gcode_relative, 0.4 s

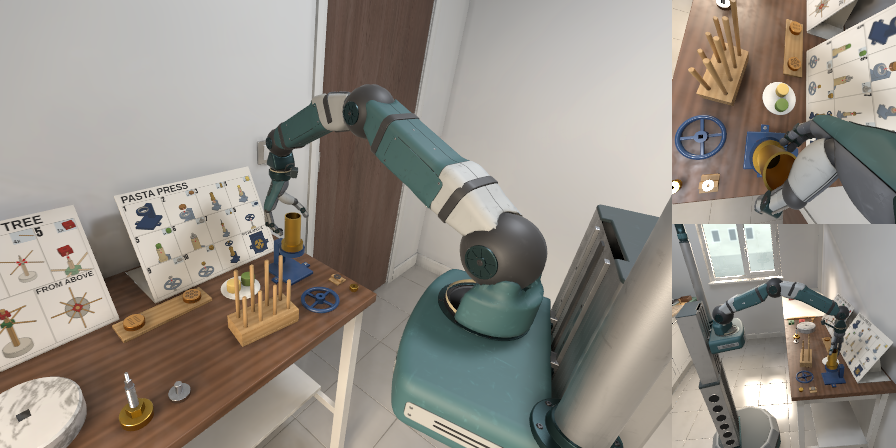R 609 -271 1042, -47 -37 -80, 63 49 -60, 76, tips 15 1 124, 24 92 125, 7 92 125. Base. Camera 78 519 1528, 39 -80 -45, -88 -47 8

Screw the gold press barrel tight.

G91 G1 X-2.4 Y0.7 Z-0.7 A-0.2 B-0.2 C45.2 S75.4
